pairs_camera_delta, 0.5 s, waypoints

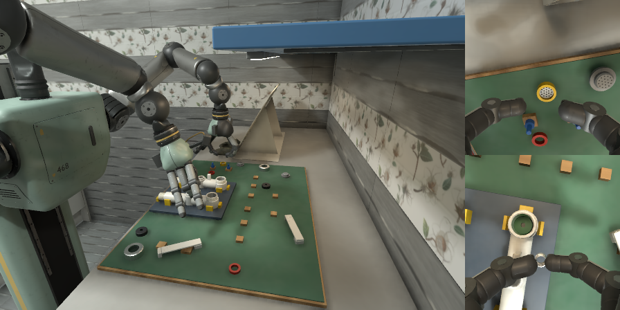R -91 97 633, 40 88 26, 1 27 -96, 6, tips 0 -14 129, 23 95 136, 0 10 131, -23 90 139. L -39 4 941, 2 92 38, 89 15 -42, 29, tips 0 24 129, 23 -102 130, 0 -23 131, -23 -103 129. Base. Camera 397, -2 -93 -37

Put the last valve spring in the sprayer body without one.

R: position x=-23 y=-11 z=+29 rotation rx=+0.2 ry=-0.1 rz=+0.2 grip=-6 thumb thumb_x=+0 thumb_y=+3 thumb_z=-1 index index_x=+0 index_y=+0 index_z=+0 middle middle_x=+0 middle_y=-4 middle_z=-2 ring ring_x=+0 ring_y=+4 ring_z=-4 | L: position x=+1 y=+0 z=+0 rotation rx=-0.2 ry=-0.1 rz=+0.0 grip=+1 thumb thumb_x=+0 thumb_y=+0 thumb_z=+0 index index_x=+0 index_y=-1 index_z=-1 middle middle_x=+0 middle_y=+0 middle_z=+0 ring ring_x=+0 ring_y=+0 ring_z=+0 | base forward=+0 left=+0 turn_left=+0.0
